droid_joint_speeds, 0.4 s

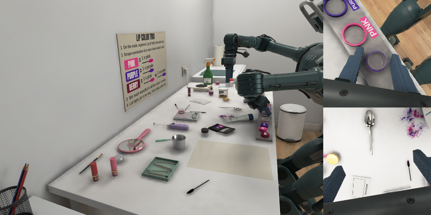R joints 107 30 -91 92 -75 97 -117, 468 -109 190, 0 0 -100, 0 100 0, 110. L joints 89 27 -105 114 -61 52 -63, 271 -32 35, -45 -46 -76, -71 70 0, 43. Torso joints 261. Base. Camera 296 1169 458, 40 -86 -32, -91 -41 -5

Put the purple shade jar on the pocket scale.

[0.00, 0.00, 0.00, 0.00, 0.00, 0.00, 0.00, 0.00, 0.00, 0.00, 0.00, 0.00, 0.00, 0.00, 0.00, 1.00, 0.000, 0.000, 0.000, 0.000]
